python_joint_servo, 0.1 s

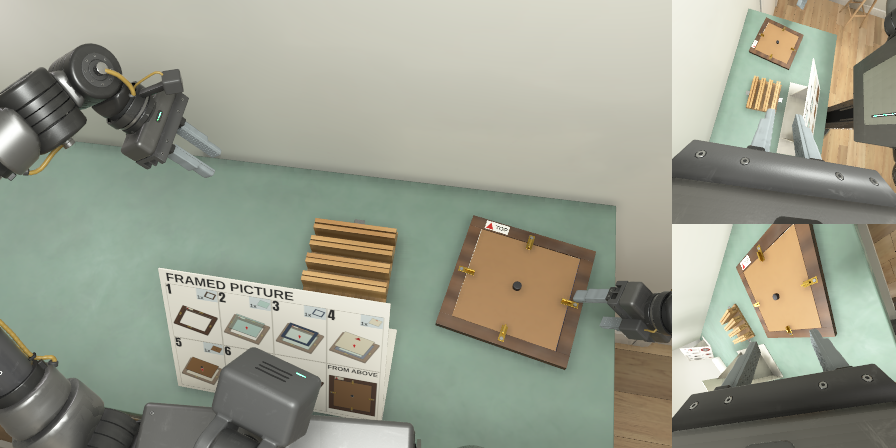R joints 101 94 -95 108 -67 30 139, 403 -486 168, 28 57 -77, -34 -69 -64, 70. L joints 154 30 -131 92 -26 69 -86, 480 142 505, -6 -57 -82, -99 10 0, 26. Torso joints 748. Camera -20 -178 1295, 45 13 -88, 9 -99 -10
right.servo_j([1.766, 1.638, -1.659, 1.883, -1.174, 0.527, 2.420])
right.gripper.move(0.070)
left.servo_j([2.685, 0.524, -2.291, 1.613, -0.452, 1.199, -1.499])
left.gripper.move(0.026)
torso.move(0.748)

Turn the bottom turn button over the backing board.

finish()
